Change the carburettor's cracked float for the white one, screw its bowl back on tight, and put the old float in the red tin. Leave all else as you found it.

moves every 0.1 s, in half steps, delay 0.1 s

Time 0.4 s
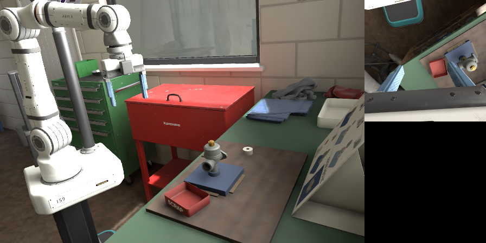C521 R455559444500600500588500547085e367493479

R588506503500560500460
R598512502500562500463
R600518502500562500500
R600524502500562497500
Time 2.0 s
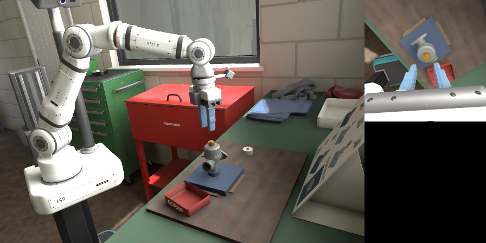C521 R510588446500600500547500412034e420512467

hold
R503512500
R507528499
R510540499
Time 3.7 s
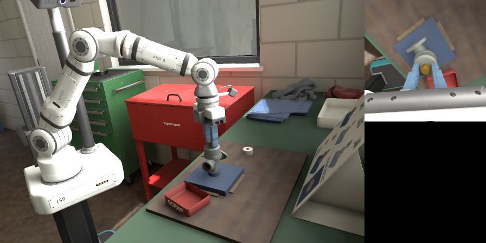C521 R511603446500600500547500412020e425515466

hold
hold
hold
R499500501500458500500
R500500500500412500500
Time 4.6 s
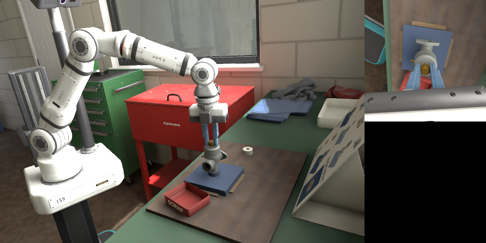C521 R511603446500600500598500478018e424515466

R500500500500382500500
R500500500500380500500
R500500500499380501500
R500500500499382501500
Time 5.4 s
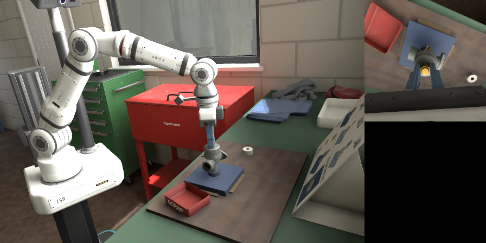C521 R511603446500600500501500600018e424515466

R500500500499382501500
R500500500499380501500
R500500500499380501500
R500500500499382501500
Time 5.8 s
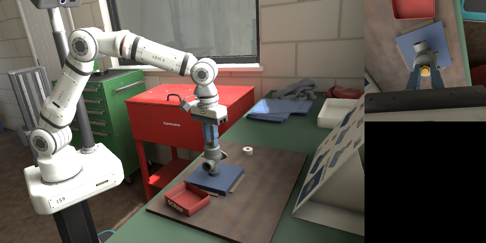C521 R511603446500600501423500564018e424515466

R500500500499382501500
R499500501499380501500
R499500501500380500500
R499500501500382500500
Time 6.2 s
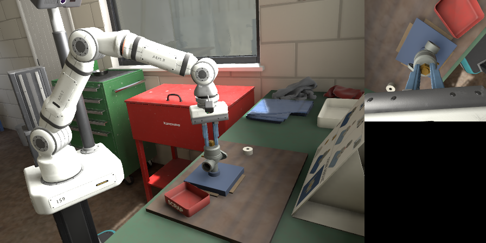C521 R511603446500600500402500480018e424515466

R499500501499388501500
R499500501499400501511
R499500501500438500500
R499500501500478500500
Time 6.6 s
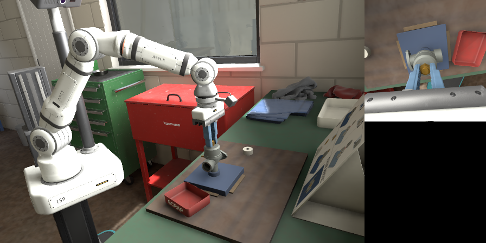C521 R511603446500600500444500417018e424515466

hold
R500500500500506500500
R500500500500544500500
R500500500500584500500
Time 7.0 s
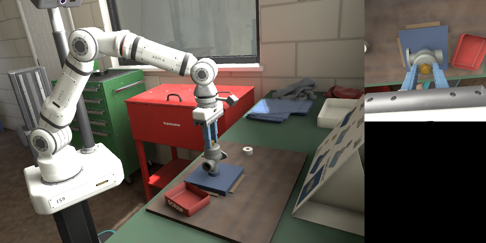C521 R511603446500600500442500418029e424515466

R500498500500608500500
R500498500500616500500
R500500500500618500500
R500500500501618499500
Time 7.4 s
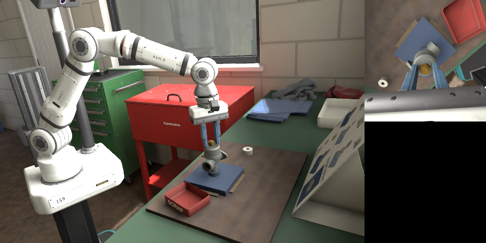C521 R511603446500600500401500485029e424515466

R500500500500618497500
R500500500500620500500
R500500500500620500500
R500500500500618500500
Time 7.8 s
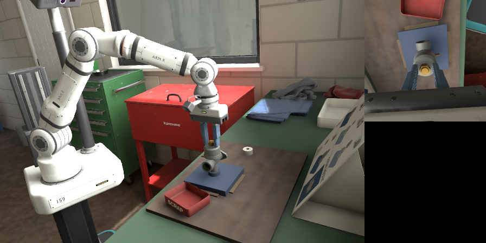C521 R511603446500600500426500567029e424515466

R499498501500618500500
R500498500501620499500
R500500500501620499500
R499500499500618500500
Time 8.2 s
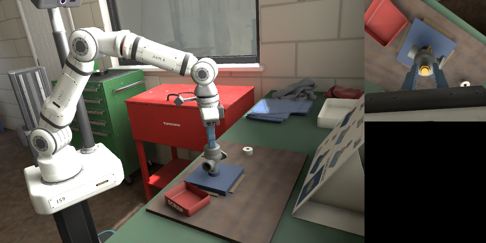C521 R511603446500600500506500600029e424515466

R500500500500618500500
R500500500500618500500
R500500500500618500500
R500500500500620497500
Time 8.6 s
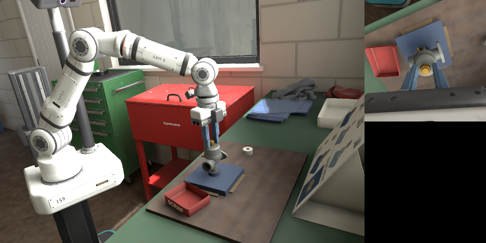C521 R511603446500600500581500559029e425515466

R500500500500620497500
R499498501500618500500
R500500500500618500500
R500500500500618500500
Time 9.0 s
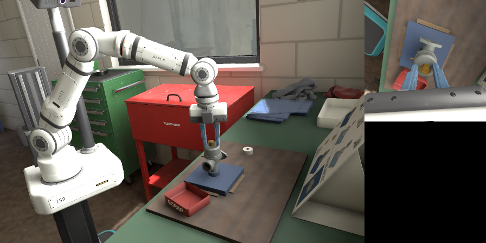C521 R511603446500600500597500474029e424515466

R500498500501614499500
R500500500500600497471
R500500500499562499500
R499498501500522500500
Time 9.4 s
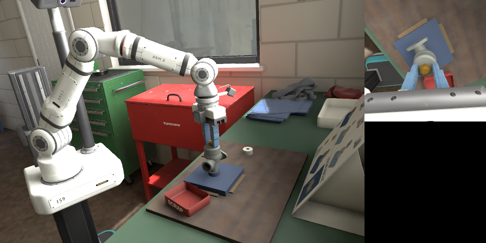C521 R511603446500600500551500414029e424515466

hold
hold
hold
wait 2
R500500500500456500500
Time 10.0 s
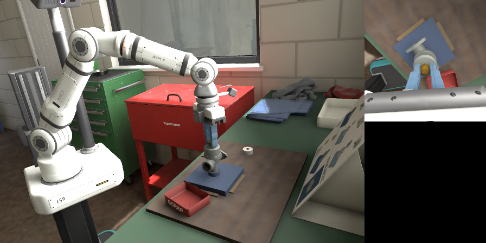C521 R511603446500600500547500412018e424515466

R500500500499412501500
R500500500499392501500
R500500500500386500500
R500500500500382500500
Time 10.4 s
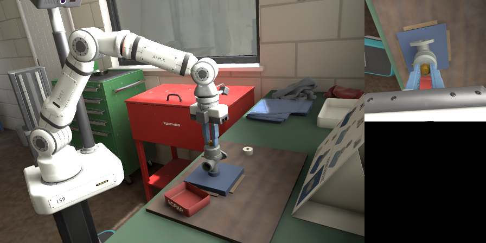C521 R511603446500600500585500448018e424515466

R500500500499380501500
R500500500499380501500
R500500500499380501500
R500500500499382501500
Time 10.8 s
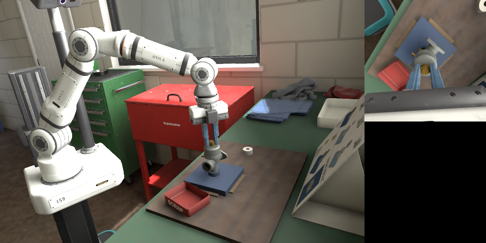C521 R511603446500600500594500533018e424515466

R500500500499382501500
R500500500499380501500
R500500500499380501500
R500500500499382501500
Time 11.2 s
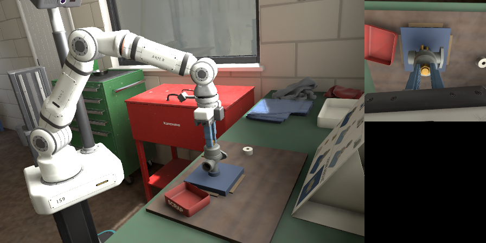C521 R511602446501600500534500594018e424515466

R500500500499382501500
R500500500499380501500
R500500500499380501500
R500500500499382501500
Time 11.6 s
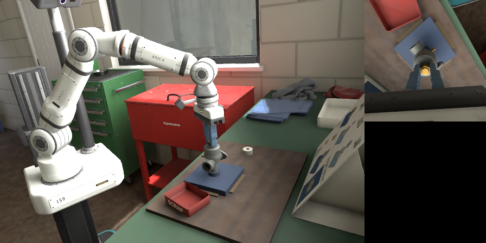C521 R511602446500600501448500585018e424515466

R500500500499382501500
R500500500499380501500
R500500500499380501500
R499500501499382501500
